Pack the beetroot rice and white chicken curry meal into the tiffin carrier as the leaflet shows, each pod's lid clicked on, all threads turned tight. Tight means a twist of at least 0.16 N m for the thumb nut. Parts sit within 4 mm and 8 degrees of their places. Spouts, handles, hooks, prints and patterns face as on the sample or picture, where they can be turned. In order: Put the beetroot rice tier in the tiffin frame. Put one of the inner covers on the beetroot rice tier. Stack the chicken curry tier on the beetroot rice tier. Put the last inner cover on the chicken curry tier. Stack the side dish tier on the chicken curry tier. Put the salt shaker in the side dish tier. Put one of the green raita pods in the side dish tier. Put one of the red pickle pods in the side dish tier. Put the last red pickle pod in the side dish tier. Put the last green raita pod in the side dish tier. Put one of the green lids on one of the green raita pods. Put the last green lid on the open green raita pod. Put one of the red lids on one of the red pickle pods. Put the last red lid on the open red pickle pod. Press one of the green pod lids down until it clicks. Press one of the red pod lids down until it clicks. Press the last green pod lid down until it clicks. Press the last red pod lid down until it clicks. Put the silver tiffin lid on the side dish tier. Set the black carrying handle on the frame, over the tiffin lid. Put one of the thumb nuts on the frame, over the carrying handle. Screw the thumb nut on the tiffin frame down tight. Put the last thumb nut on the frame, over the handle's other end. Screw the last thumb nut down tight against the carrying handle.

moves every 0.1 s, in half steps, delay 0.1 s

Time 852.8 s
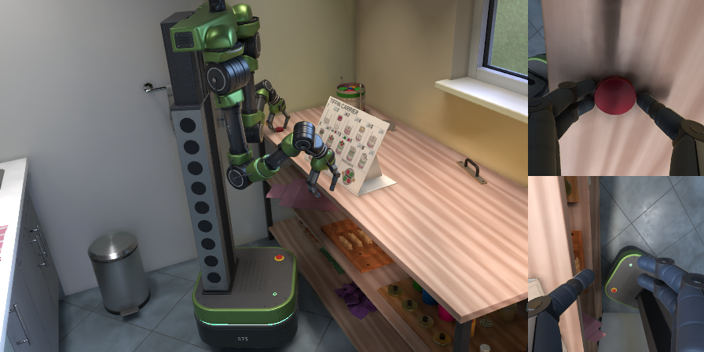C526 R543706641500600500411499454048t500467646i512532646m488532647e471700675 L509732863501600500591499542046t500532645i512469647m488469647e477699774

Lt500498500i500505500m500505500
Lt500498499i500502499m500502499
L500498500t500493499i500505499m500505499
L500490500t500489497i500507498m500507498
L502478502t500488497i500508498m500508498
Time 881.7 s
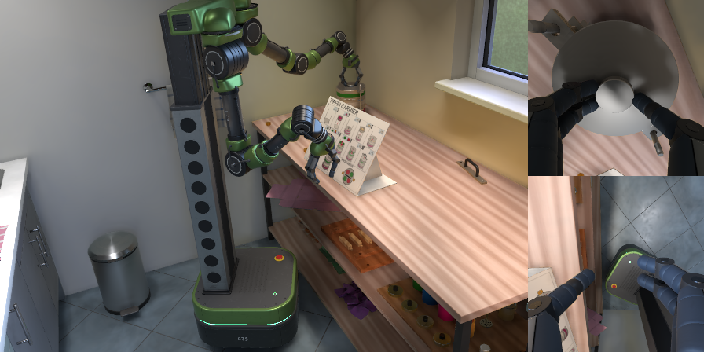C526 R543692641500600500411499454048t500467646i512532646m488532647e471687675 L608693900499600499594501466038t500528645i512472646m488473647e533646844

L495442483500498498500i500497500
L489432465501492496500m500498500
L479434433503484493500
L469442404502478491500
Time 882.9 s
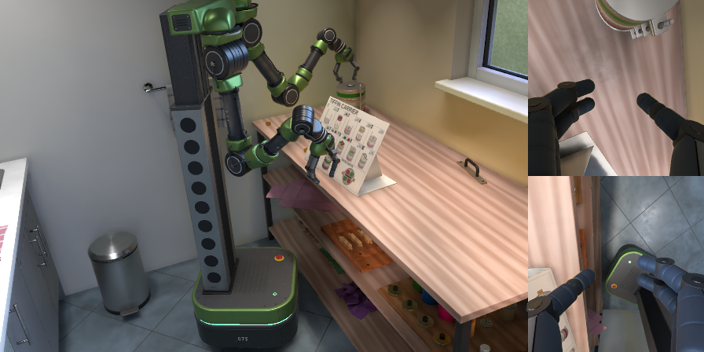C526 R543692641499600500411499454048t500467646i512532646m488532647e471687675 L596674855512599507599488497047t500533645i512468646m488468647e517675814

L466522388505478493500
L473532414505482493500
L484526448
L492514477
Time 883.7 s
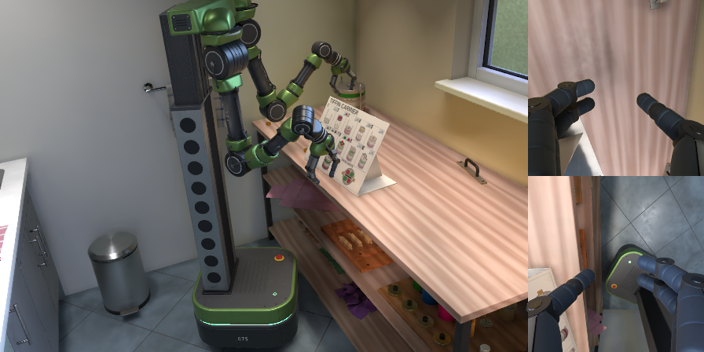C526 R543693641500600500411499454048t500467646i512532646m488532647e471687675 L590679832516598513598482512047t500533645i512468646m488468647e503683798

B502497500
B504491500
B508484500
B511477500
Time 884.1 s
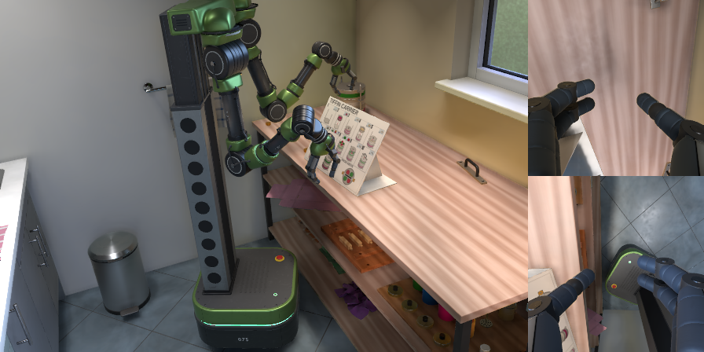C526 R543692640500600499411499454048t500467646i512532646m488532647e472687674 L590679831516598512598482512047t500533645i512468646m488468647e503683796

B514471499
B517465499
B520460499
B522455499
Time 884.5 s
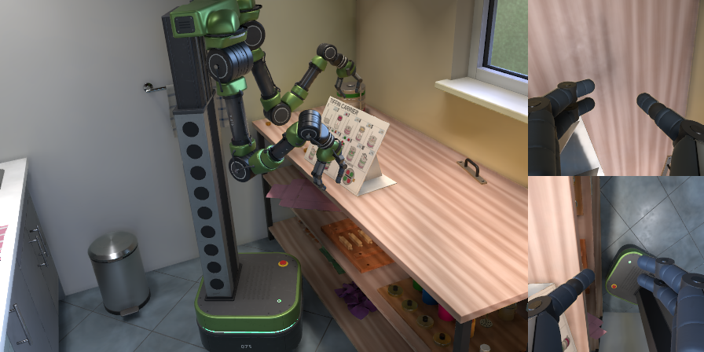C526 R548692627500600500411499454048t500467646i512532646m488532647e476687661 L595679817516598513598482512047t500533645i512468646m488468647e508683783

B524451499
B526447499
B527443499
B529440499
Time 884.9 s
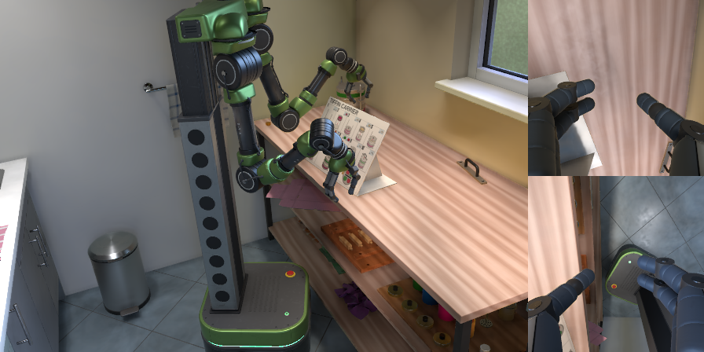C526 R555692604500600500411499454048t500467646i512532646m488532647e484687639 L603679795516598513598482512047t500533645i512468646m488468647e516683761

B530438499
B531437499
B531435499
B532435499
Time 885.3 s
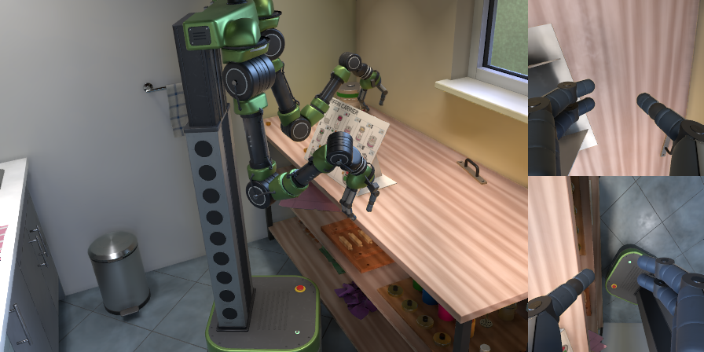C526 R565693576500600500411499454048t500467646i512532646m488532647e494687611 L613679766516598513598482512047t500533645i512468646m488468647e526683733

B532436499
B531437499
B529438499
B528441499
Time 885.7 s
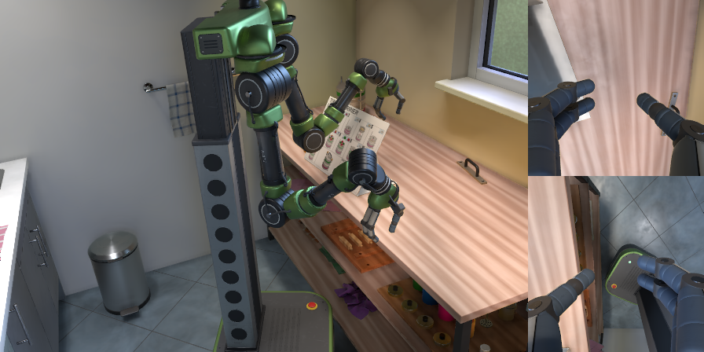C526 R575693546499600500411499455048t500467646i512532646m488532647e504687581 L624679736516598513598482511047t500533645i512468646m488468647e537683703

B527444499
B526448499
B524452499
B521457499
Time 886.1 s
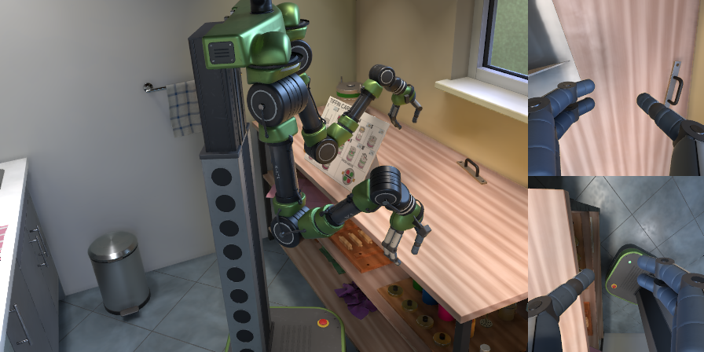C526 R583693520500600500411500455048t500467646i512532646m488532647e512687555 L633679710516598513598482511047t500533645i512468646m488468647e546683677

B518462499
B516468499
B513473500
B510479500
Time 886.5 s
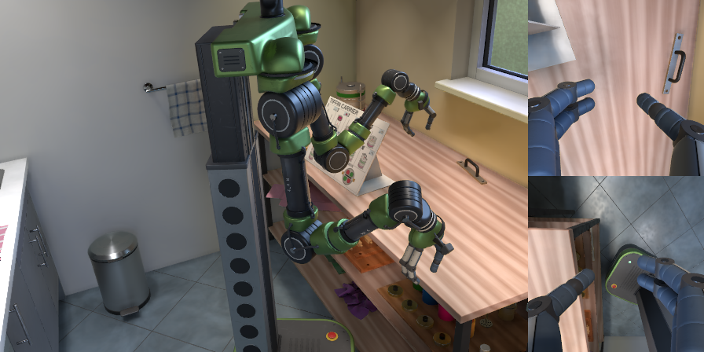C526 R589693501500600500411500455048t500467646i512532646m488532647e518687538 L640679691516598513598482511047t500533645i512468646m488468647e552683659

B507486500
B503493499
hold
hold
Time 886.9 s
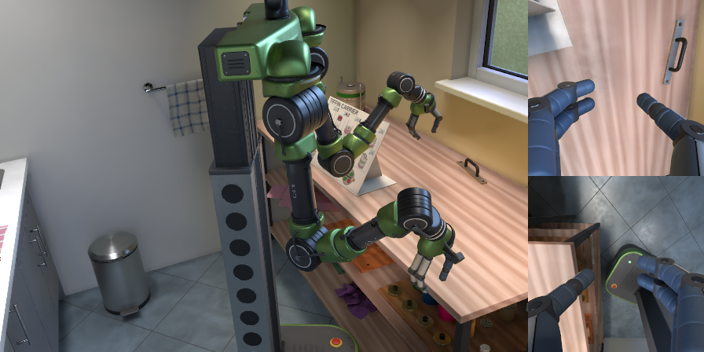C526 R592693494499600500411500455048t500467646i512532646m488532647e521687531 L642679684516598513598482511047t500533645i512468646m488468647e554683652

hold
hold
hold
hold
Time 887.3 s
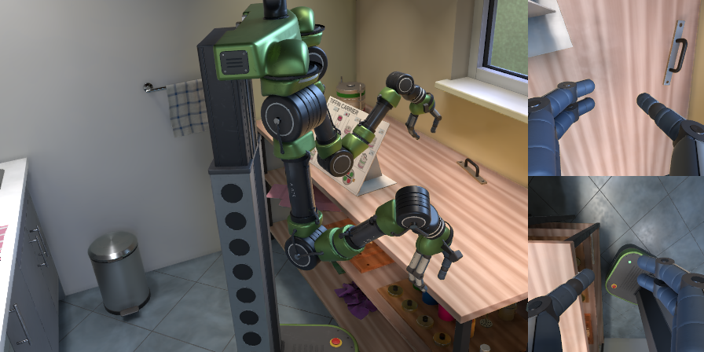C526 R591692495500600500411499455048t500467646i512532646m488532647e520687531 L642679685516598512598482511047t500533645i512468646m488468647e554683652

hold
hold
hold
L513506505
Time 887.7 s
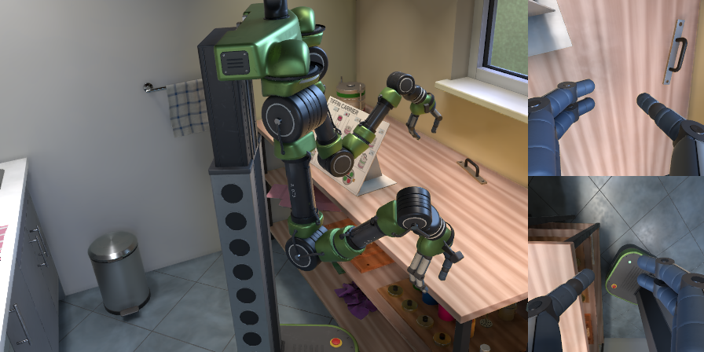C526 R591693495500600500411499455048t500467646i512532646m488532647e520687531 L642679685516598513598482511047t500533645i512468646m488468647e554683652

L531514512
L562526522
L584536531
L604546537
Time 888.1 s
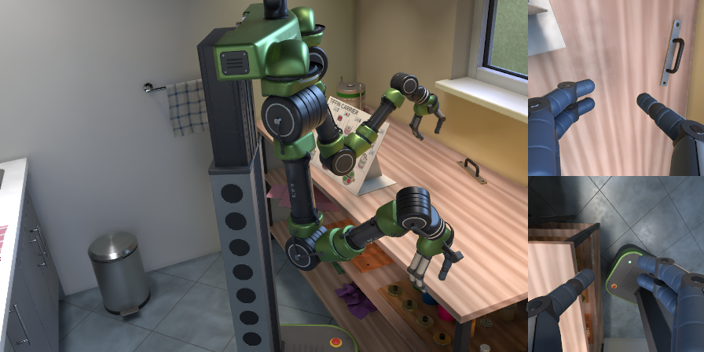C526 R591693495500600500411499455048t500467646i512532646m488532647e520687531 L647681687516598512598482511047t500533645i512468646m488468647e557682653

L611552540
L615554539
L615556539
L613560540
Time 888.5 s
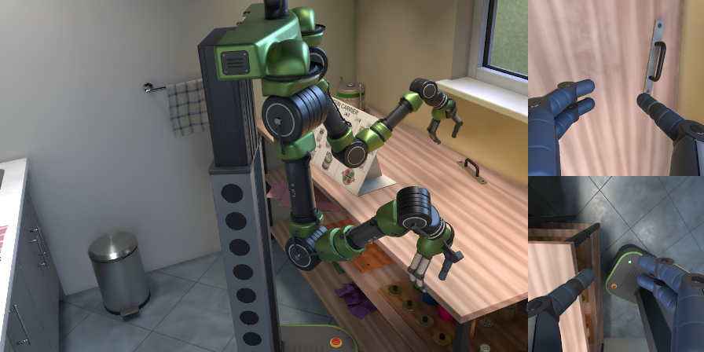C526 R591693495500600500411499455048t500467646i512532646m488532647e520687531 L667690694516598512598483511047t500533645i512468646m488468647e569677658

L609564540
L602568536
L591568532
L566560523
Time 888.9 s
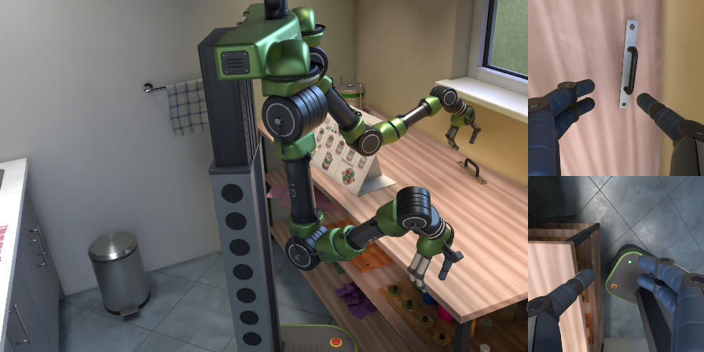C526 R591693495500600500411499455048t500467646i512532646m488532647e520687531 L687702701515598512598483511047t500533645i512468646m488468647e582669662

L542544516
L520524508
hold
hold
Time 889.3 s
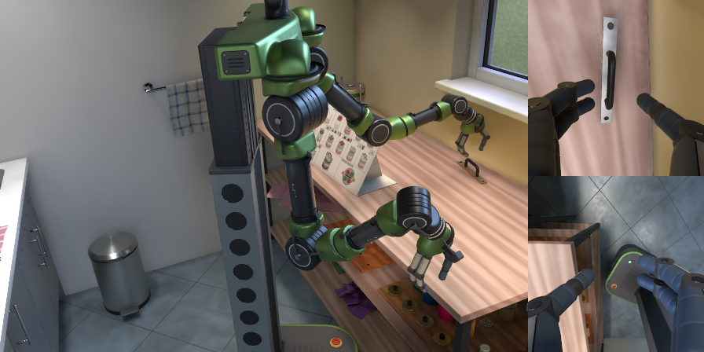C526 R591693495500600500411499455048t500467646i512532646m488532647e520687531 L697711704516598512598483511047t500533645i512468646m488468647e589663665

L498500498500500500500
hold
hold
hold
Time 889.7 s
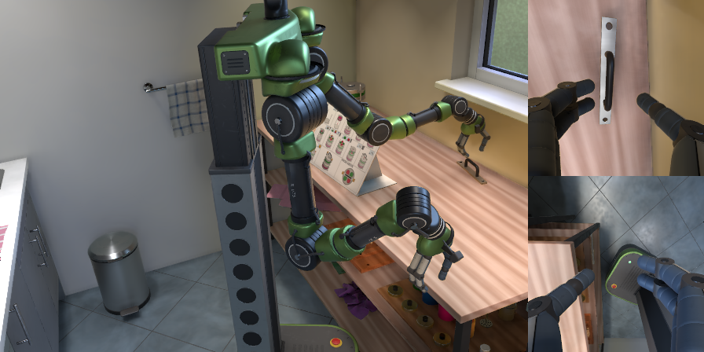C526 R591693495500600500411499455048t500467646i512532646m488532647e520687531 L697712704516598512598483511047t500533645i512468646m488468647e590663665

hold
L498504498t500492500i500508500m500508500
L498512498t500489500i500512500m500512500
L497524496t500492500i500508500m500507500
L495530497i500503499m500503499
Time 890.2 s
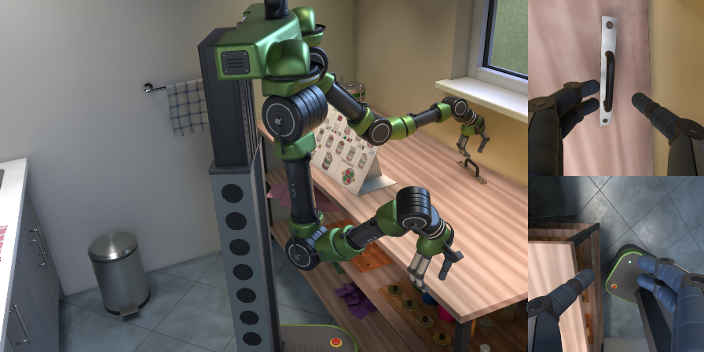C526 R591692495500600500411499455048t500467646i512532646m488532647e520687531 L697713704516598512598483511032t500525645i512476646m488476647e590663665

L495540497t500498500i500502500m500503500
L495544497i500501500m500502500
L497538496t500496499i500504500m500504500
L498526498t500500501i500500501m500501500
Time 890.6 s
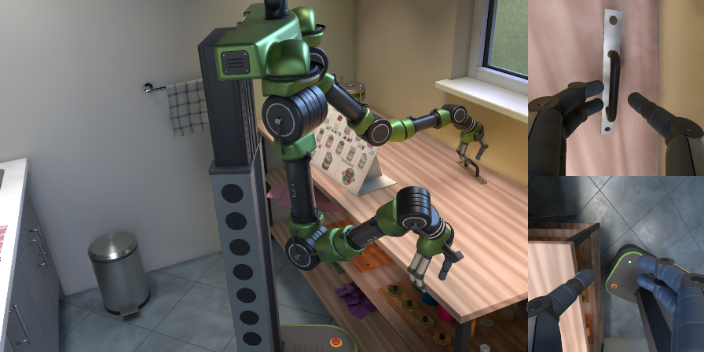C526 R591693495500600500411499455048t500467646i512532646m488532647e520687531 L696721704516598512598483511026t500522645i512478646m488479646e589663665

L498514498t500497499i500502499m500502499
Lt500500501i500501500m500500501
Lt500498500i500502500m500502500
Lt500495498i500504499m500504499
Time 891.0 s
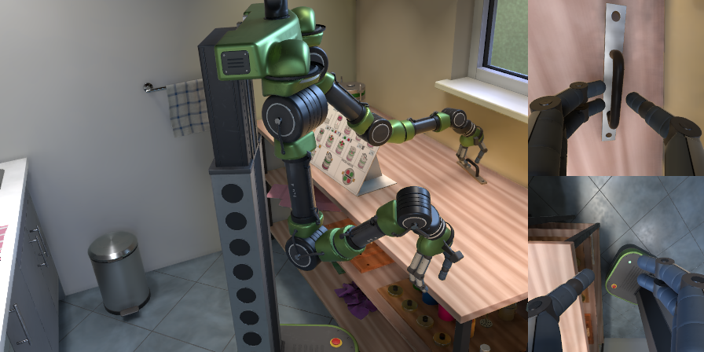C526 R591693495500600500411499455048t500467646i512532646m488532647e520687531 L696724704516598512598483511023t500520645i512480646m488481646e589663665

Lt500501500i500500501m500499500
Lt500497501i500503501m500503501
Li500503501m500503501
L500496500t500496501i500505500m500505500
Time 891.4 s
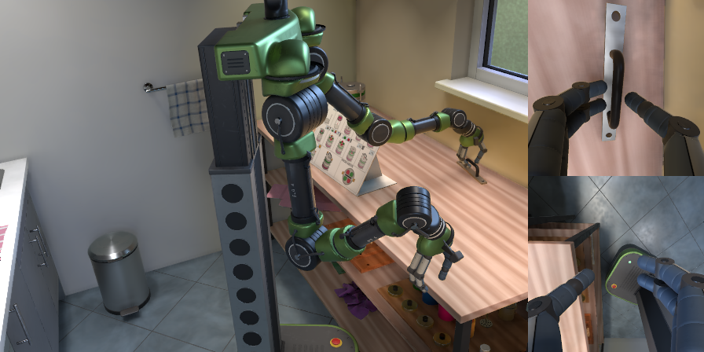C526 R591693495500600500411499455048t500467646i512532646m488532647e520687531 L696724704516598512598483511019t500518645i512482647m488483647e589663665

Lt500495500i500506500m500506500
Lt500494500i500506500m500506500
Lt500494500i500506500m500505500
Lt500495498i500505498m500504498
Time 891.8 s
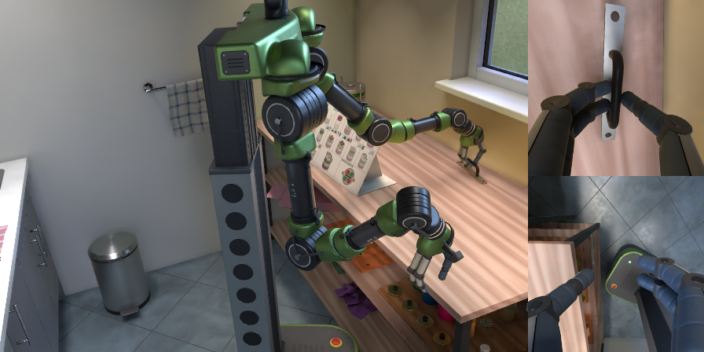C526 R591693495500600500411499455048t500467646i512532646m488532647e520687531 L697723704516598512598483511009t500513646i512487648m488488647e590663665

Lt500485492i500512494m500511494
L498498498t500477486i500519490m500518490
L498486498t500475485i500520490m500520490
L496470499i500521490
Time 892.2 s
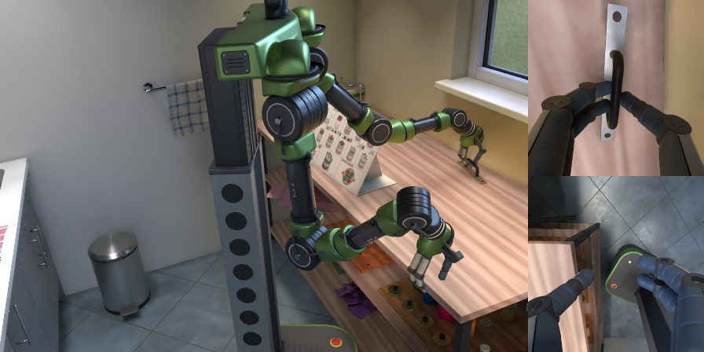C526 R591693495499600500411499455048t500467646i512532646m488532647e520687531 L697723704516598512598483511006t500511645i512488647m488488646e590663665

L489446498t500477487m500521490
L477426497
L453410491
L428408487
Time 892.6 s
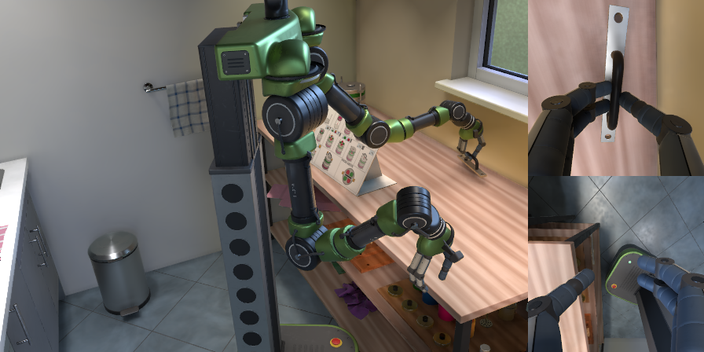C526 R591692495499600500411499455048t500467646i512532646m488532647e520687531 L694714703516598512598482510006t500511644i512488647m488488646e588664664

L405414483
L390420482
L382428484
L378436485
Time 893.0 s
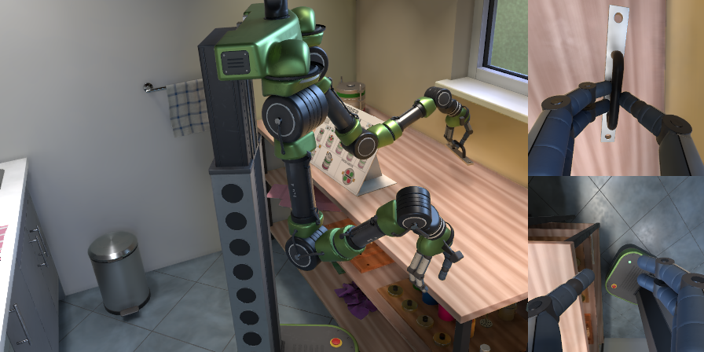C526 R591692495499600500411499455048t500467646i512532646m488532647e520687531 L678699701517598513598482511006t500511644i512488647m488488646e576673661

L375442488498502502500
L372444492
L372446496
L372446503
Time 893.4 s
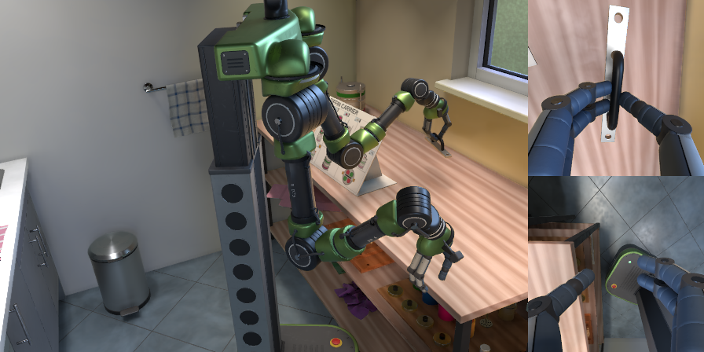C526 R591693495499600500411499455048t500467646i512532646m488532647e520687531 L656688699517598512598482510006t500511644i512488647m488488646e563680658

L374446512
L377446526
L385446545
L399446564500502500500
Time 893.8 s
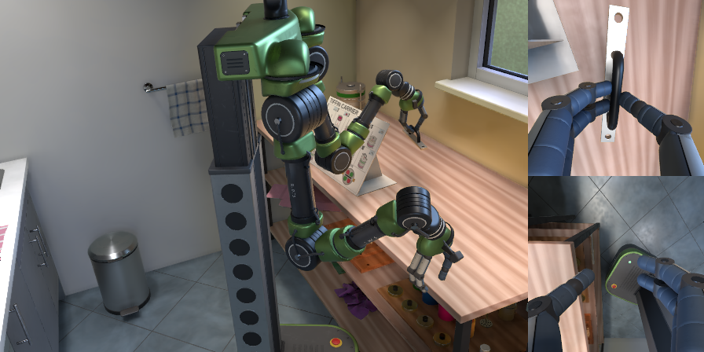C526 R591693495500600500411499455048t500467646i512532646m488532647e520687531 L634679701517598512598482510006t500511644i512488647m488488646e553683657

L427448589
L458452609
L493458622t500478488i500521489
L520466625
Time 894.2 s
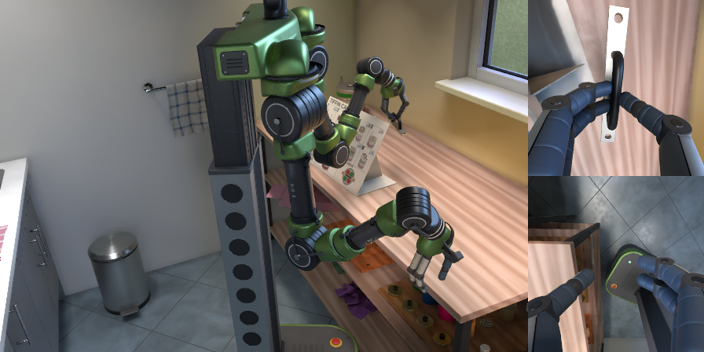C526 R591693495500600500411500455048t500467646i512532646m488532647e520687530 L622670717517598512598482509006t500511644i512488647m488488646e552682665

L542472624
L556478619
L565482615
L573486611502502500500
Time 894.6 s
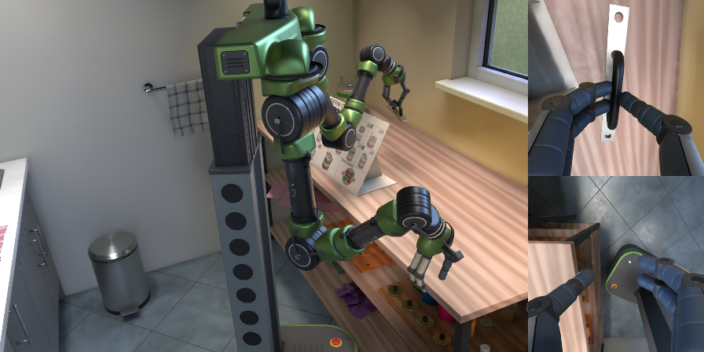C526 R591692495500600500411499455048t500467646i512532646m488532647e520687530 L630666740516598511598483509006t500511644i512488646m488488646e562673681

L578490608
L581494605
L585498603
L584504597
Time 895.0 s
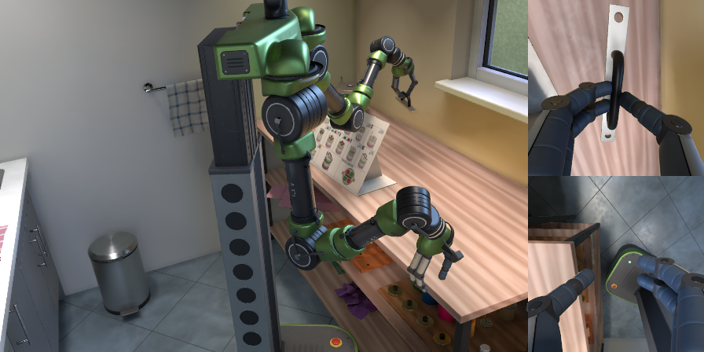C526 R591692495500600500411499455048t500467646i512532646m488532647e520687531 L644665760516598511598483508006t500511644i512488646m488488646e571661694

L572508579
L553512556
L529508529
L512502510
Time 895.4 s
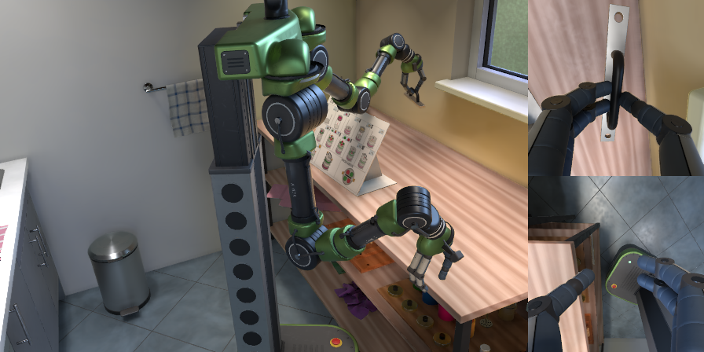C526 R592692495500600500411499455048t500467646i512532646m488532647e520687531 L656667774516598511598483508006t500511644i512488646m488488646e579647703

hold
hold
hold
hold
hold
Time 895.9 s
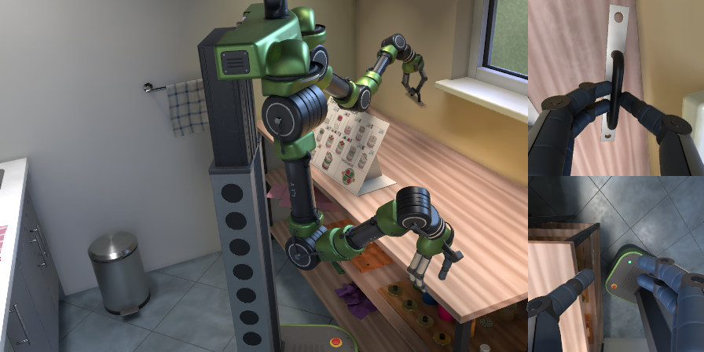C526 R591692495500600500411499455048t500467646i512532646m488532647e520687531 L657667774516598512598483508006t500511644i512488646m488488646e579646703

B499502500
B497507500
B493514500
B488522499
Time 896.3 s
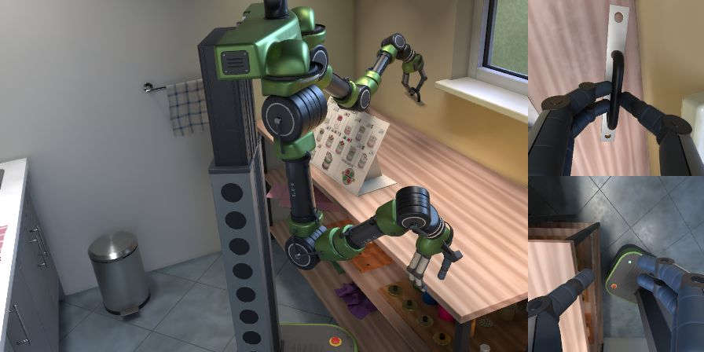C526 R591693496499600500411499455048t500467646i512532646m488532647e520687532 L657667775516598512598483508006t500511644i512488646m488488646e579646705

B484529499
B481536499
B479542499
B476547499
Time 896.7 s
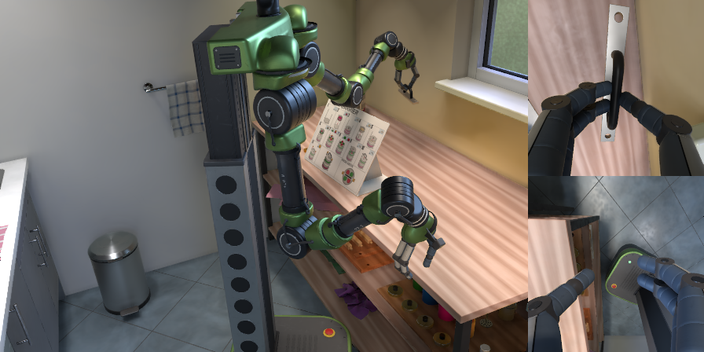C526 R585693511500600500410500456048t500467646i512532646m488532647e515687544 L651667790517598512598482508006t500511644i512488646m488488646e574646717

B474552499
B471556499
Lt500478489i500522489 B470559499
B468561499
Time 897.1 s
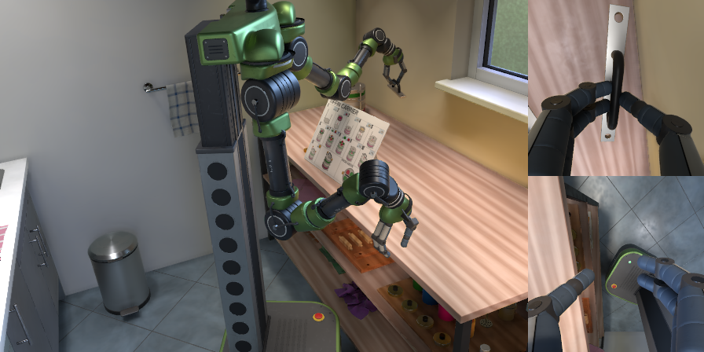C526 R576693535499600500410499456048t500467646i512532646m488532647e507687568 L644667814516598512598483507006t500511644i512488646m488488646e567646740

B468562499
B468563498
B468562498
B469561499
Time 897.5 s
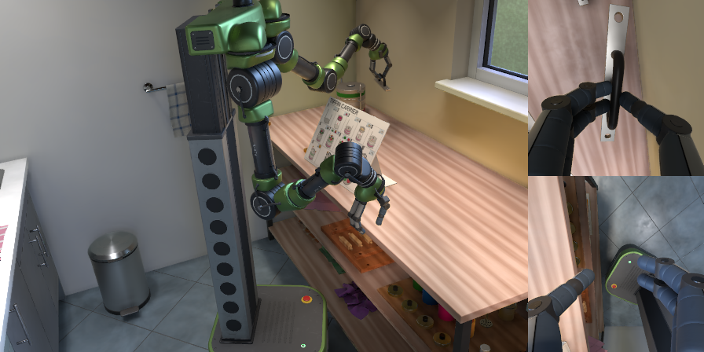C526 R565692564500600500410499456048t500467646i512532646m488532647e496687596 L634667842517598511598482507006t500511644i512488646m488488646e557646769

B470558499
B472555499
B473551499
B476547499
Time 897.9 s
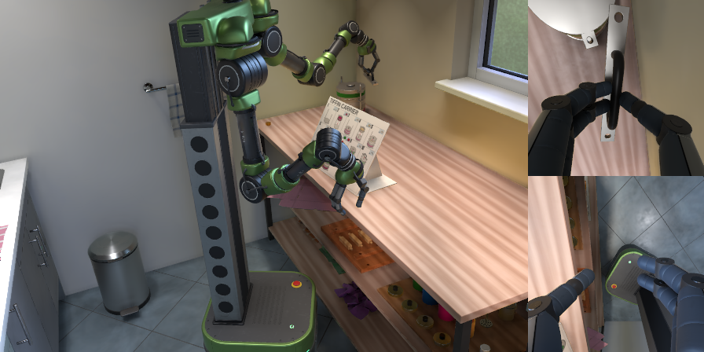C526 R556692590500600499410499457048t500467646i512532646m488532647e486687623 L626668868517598511598482507006t500511644i512488646m488488646e548646795

B479541499
B482535499
B485528499
B489521500
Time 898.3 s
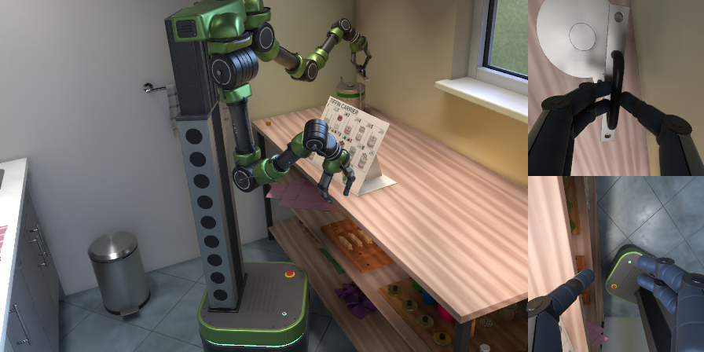C526 R549692608500600499410499457048t500467646i512532646m488532647e480687643 L620668886517598511598483506006t500511644i512488646m488488646e541646814

B493514500
hold
hold
hold
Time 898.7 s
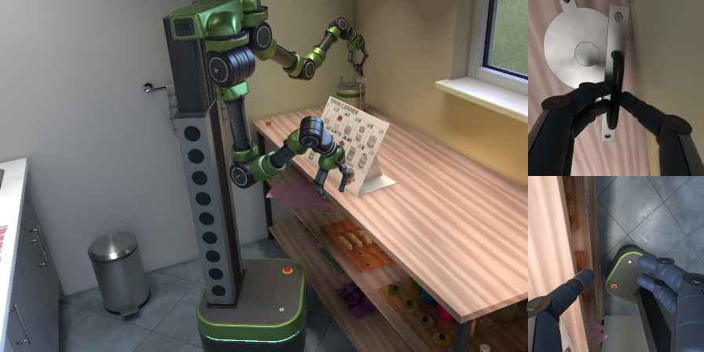C526 R547692613500600499410499457048t500467646i512532646m488532647e477687650 L618668891517598511598482506006t500511644i512488646m488488646e539646821

hold
hold
hold
L480500511500490500500
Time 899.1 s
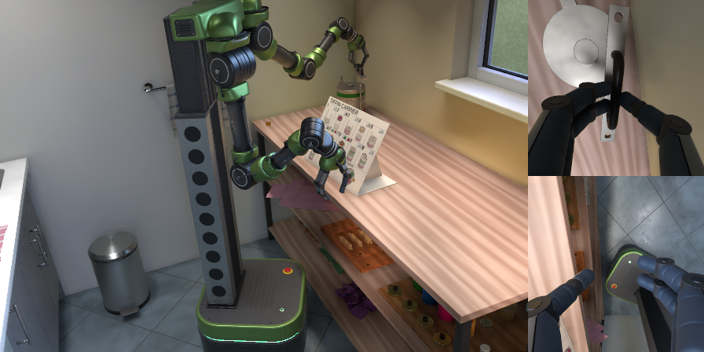C526 R548693612499600500410499457048t500467646i512532646m488532647e477687649 L618667890517598511598483506006t500511644i512488646m488488646e539646821

L459502520500480500500t500479489m500522489
L430510536500464500500
L413520549500452500500
L419524547502454500500
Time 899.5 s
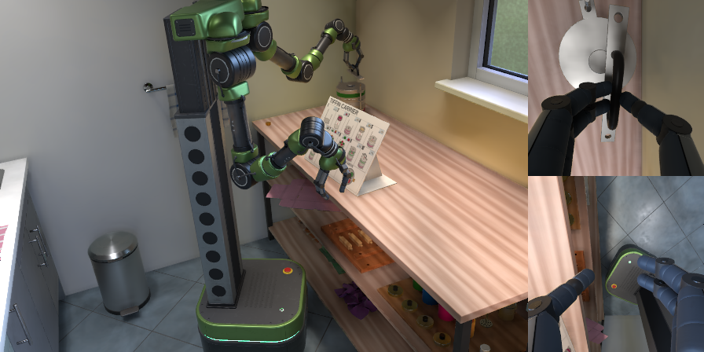C526 R548693613499600500410499457048t500467646i512532646m488532647e477687650 L610669895515598513596483521006t500511644i512489646m488489646e536649821

L436524535502464500500
L465516518502478500500
hold
hold
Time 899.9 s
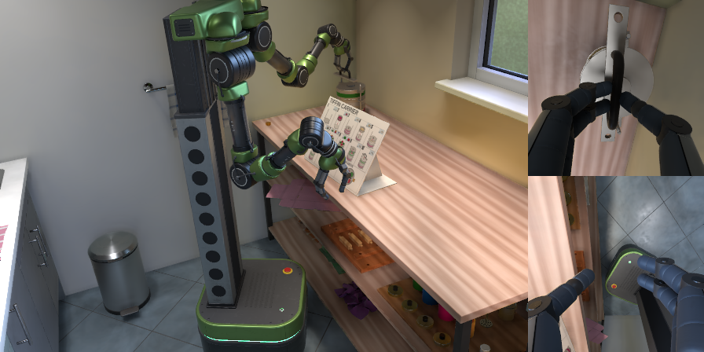C526 R547692613500600500410499457048t500467646i512532646m488532647e477687649 L600673902512598517590482540006t500511644i512489646m488489646e531654820

hold
hold
L518498496497500507500
L537500492496498511500
